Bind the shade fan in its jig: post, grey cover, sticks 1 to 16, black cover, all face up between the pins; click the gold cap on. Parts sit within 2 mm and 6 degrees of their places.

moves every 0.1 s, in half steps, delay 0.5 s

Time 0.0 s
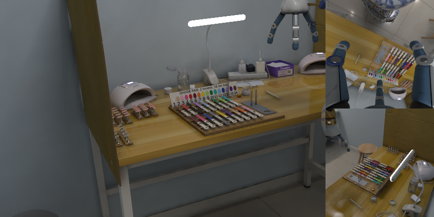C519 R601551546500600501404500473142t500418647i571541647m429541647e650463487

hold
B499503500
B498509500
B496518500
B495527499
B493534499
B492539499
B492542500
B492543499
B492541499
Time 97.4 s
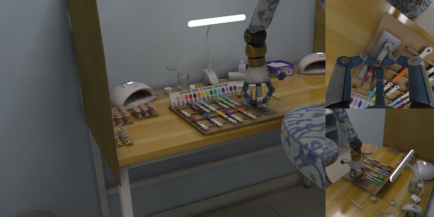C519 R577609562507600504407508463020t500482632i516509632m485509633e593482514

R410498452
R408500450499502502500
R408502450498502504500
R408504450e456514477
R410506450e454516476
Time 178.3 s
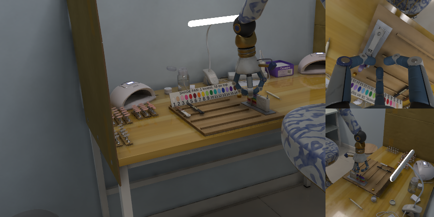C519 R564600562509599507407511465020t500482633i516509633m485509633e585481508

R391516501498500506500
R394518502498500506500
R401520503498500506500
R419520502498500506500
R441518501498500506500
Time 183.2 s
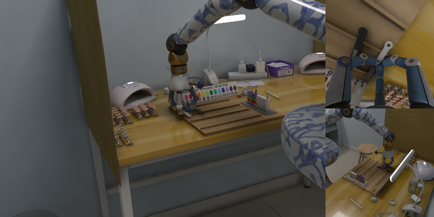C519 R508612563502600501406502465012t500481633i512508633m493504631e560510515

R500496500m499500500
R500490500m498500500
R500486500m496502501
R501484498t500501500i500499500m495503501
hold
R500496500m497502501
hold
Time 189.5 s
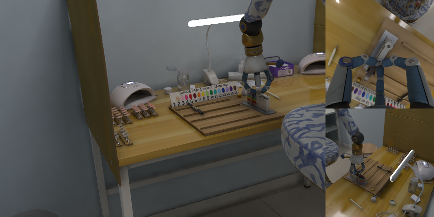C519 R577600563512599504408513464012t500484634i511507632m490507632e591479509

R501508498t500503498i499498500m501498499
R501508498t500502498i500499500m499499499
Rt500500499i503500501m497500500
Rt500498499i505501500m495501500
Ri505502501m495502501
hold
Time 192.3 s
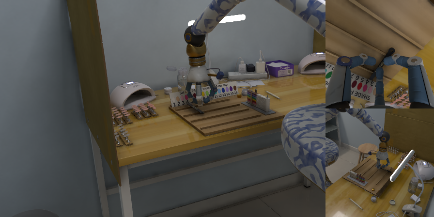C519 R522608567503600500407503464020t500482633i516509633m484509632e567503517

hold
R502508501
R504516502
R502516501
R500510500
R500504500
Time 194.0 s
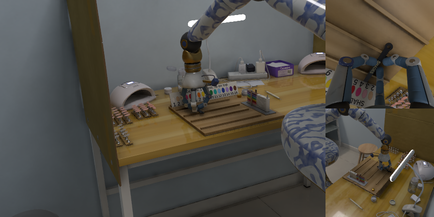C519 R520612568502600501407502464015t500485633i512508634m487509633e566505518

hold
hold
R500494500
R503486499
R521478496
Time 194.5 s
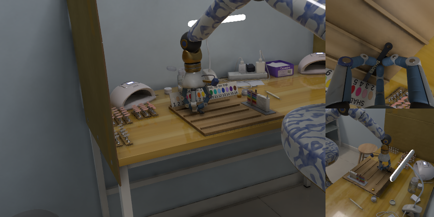C519 R520612567502600501407502464013t500484633i512507632m490507634e566505518

R545472491501500498500
R573468488502500496500
R594468484502500494500
R605470484
R607472485500498496500
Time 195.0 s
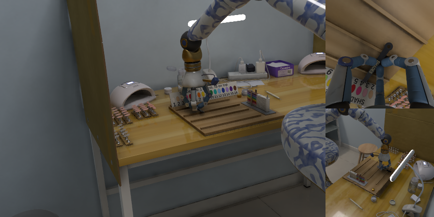C519 R521610567502600501407502464011t500484633i511506632m491506631e568503517

R608472486500498496500e548450475
R608474486501500494500
R605478489501500494500
R598482494
R579486499500500496500
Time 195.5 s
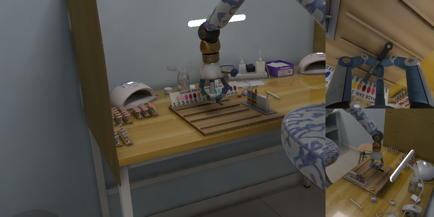C519 R543603564504600503407505464011t500484633i511506632m491506631e580487512

R554492501501500494500
R527496503
hold
R502500501
hold
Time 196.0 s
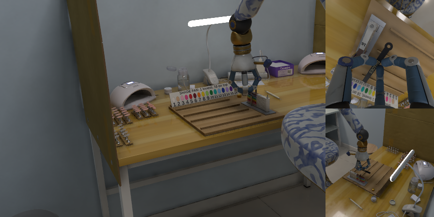C519 R569597561507600503407508463011t500484633i511506632m491506631e592478507

hold
hold
R498502499503500488500
R498502499507500475500
R496502498507498468500
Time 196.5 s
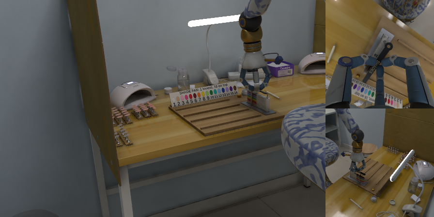C519 R575596562510599504408510463011t500484633i511506632m491506631e593477507

R498502499506498470500
R500502500504500480500
hold
R500500500501500498500
hold
hold
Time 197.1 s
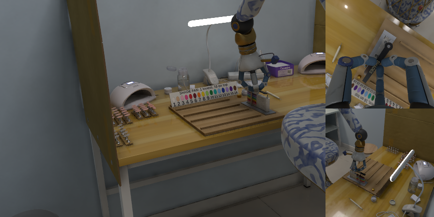C519 R575597561526596507411527463011t500484633i511506632m491506631e584480505

hold
hold
hold
hold
hold
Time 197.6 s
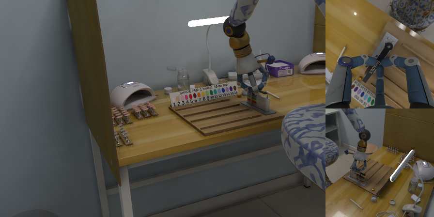C519 R575597562532594509413533464011t500484633i511506632m491506631e582481505

hold
R509502504503500499500
R517504507504500500500
R514506504504500500500
R506508501
R500510500
R500510500
R500508500
R500508500
R500506500
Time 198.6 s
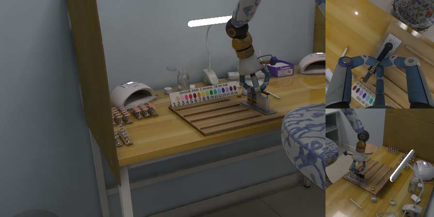C519 R577598562532594511413534465011t500484633i511506632m491506631e582481505

R500504500
R500502500
hold
hold
hold
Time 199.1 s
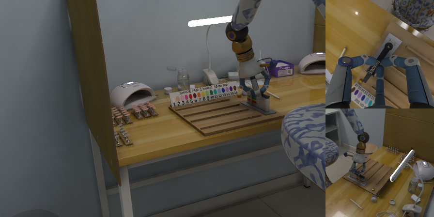C519 R577601563532594511413534465011t500484633i511506632m491506631e581482506

R500502500
Rm500499500
R500502500t500501499i501500500m499500500
Rt500500499i503502501m496502501
Rt500498499i505503501m494503501
Rt500498500m493503502
Ri505503501
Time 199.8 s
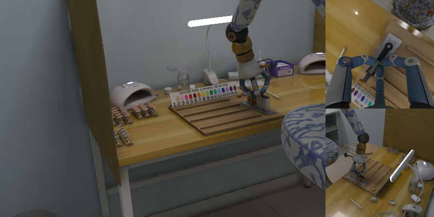C519 R577601563532594511413534465010t500484633i511506632m491506631e580483506

Ri502501501
Rm499500500
hold
Ri499500500
hold
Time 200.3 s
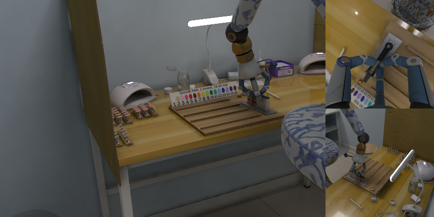C519 R577601563532594511413534465020t500482633i515509632m485509633e580483506

hold
R500494500
R499484502t500499500i502501500m499501500
R499466508498492506500
R498454521494482513500
R493454547492478518500
R486462572492478518500
R481480590490476518500
R478498595490476518500
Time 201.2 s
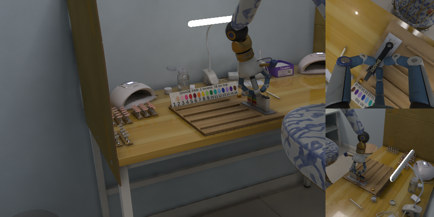C519 R577598563531594511413533463022t500481633i517510633m483509633e582481505

R479522593490478518500
R479538589490478518500
R479552578490476518500
R482560566491478516500e509578569
R484556547493486510500e500566550
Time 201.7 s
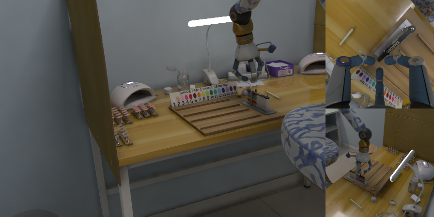C519 R573590581514599508419516443024t500481633i517510633m483510633e592483515

R487546529498494506500e497548532
R494526513e498524514
R500510504
R500500500
hold
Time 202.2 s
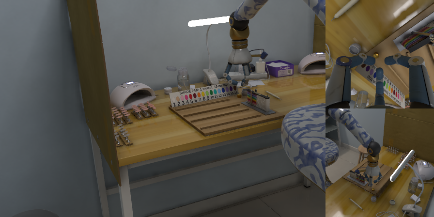C519 R568603600501600500430501429024t500481633i517510633m483510633e594502534

hold
hold
R501516498
R501532498
R501536498
R501528498
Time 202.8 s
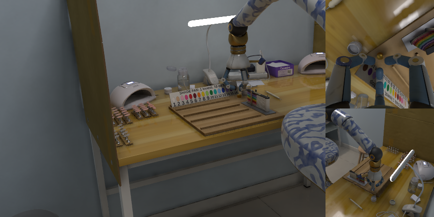C519 R567606602500600500430500428024t500481633i517510633m483510633e594505536

R501516498
hold
hold
Rt500503500i497498500m503499500
Rt500506500i495497500m505498500
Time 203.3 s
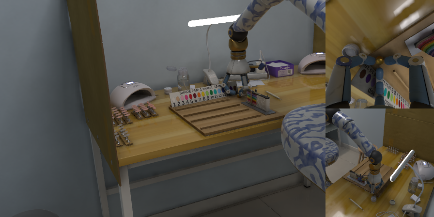C519 R567612602500600500430500428024t500481633i517510633m483510633e593508537

hold
Rt500505500i495497500m504497500
Rt500500499i499499499m501499499
Rt500505496i492495494m508495494
Rt500511491i484491486m515491487
Rt500515488i480488482m520489482
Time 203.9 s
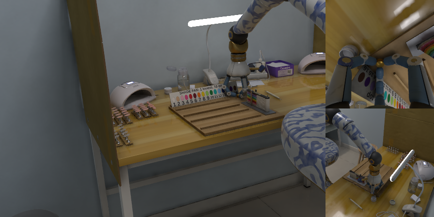C519 R567613601500600500430500428016t500485633i514508633m486508633e593508537

Rt500514490i481489484m519489484
hold
hold
R500492500
R501480498500498500500
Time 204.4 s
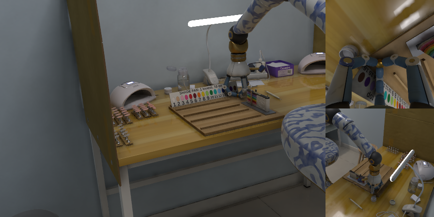C519 R567613601500600500430500428012t500486632i513507632m488507632e593508537

R504462491
R508446477501496503500
R512438451500496504500
R518438427500496504500
R522450409499496502500
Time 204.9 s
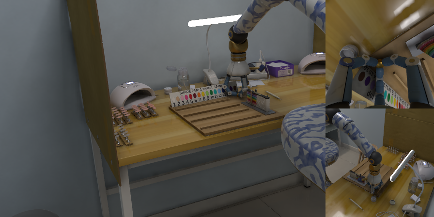C519 R567612601500600500431500428012t500486632i513507632m488507632e594507537

R524466399499496502500
R526482394499496502500
R526490394497496501500
R527496396497496501500e515454439
R528500405497496503500
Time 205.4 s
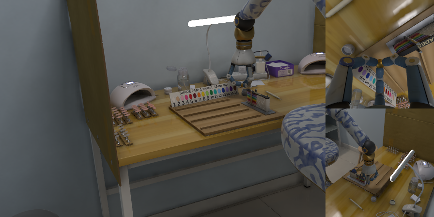C519 R571598587497600501433499426012t500486632i513507632m488507632e599489525

R524502425498496504500
R518502449499496502500
R509500473
hold
hold
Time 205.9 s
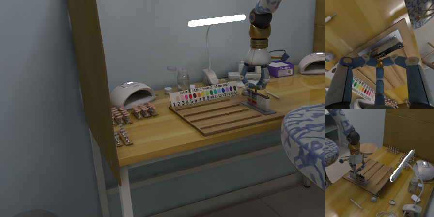C519 R577595561495600501436498423012t500486632i513507632m488507632e605475508

hold
hold
hold
hold
hold
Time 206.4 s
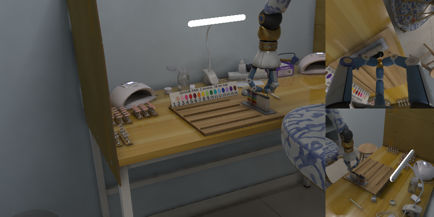C519 R580595554494600501437497422012t500486632i513507632m488507632e607472504

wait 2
R511504496
R518508493
R515508496501500498500
R505508498
R500508500
R500508500
R500508500
R500510500
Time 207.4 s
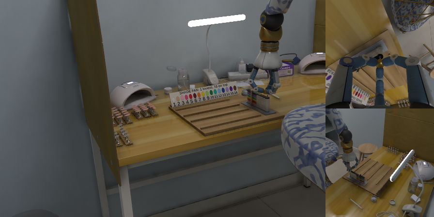C519 R582597553494600501437497422012t500486632i513507632m488507632e608472504

R500512500
R500514500
R500518500
R501524498
R501528498
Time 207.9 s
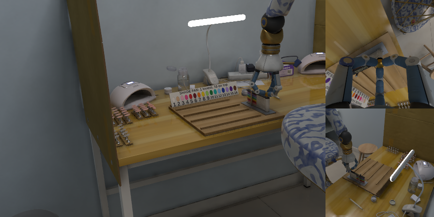C519 R582599553495600501437498422012t500486632i513507632m488507632e607473506

R501530498
hold
hold
R500518500
R500512500
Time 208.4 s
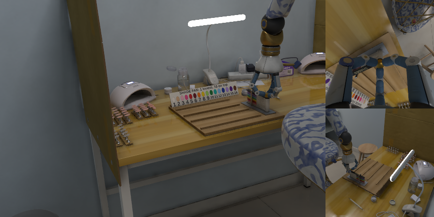C519 R582600553495600502437498422013t500486631i513507631m488507630e607474507

R501510498
hold
hold
R500504500
R500498500
R500496500
